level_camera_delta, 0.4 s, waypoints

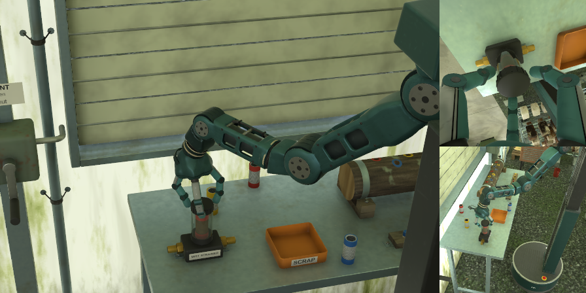R -19 1099 1474, 18 98 -10, 86 -21 -47, 64, tips 0 -41 152, 35 20 152, -35 20 152. Base. Camera 1254, 1 53 85, 100 -2 0

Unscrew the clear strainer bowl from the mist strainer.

R501501499500499500501t500500500i500501500m500500500 B500500500
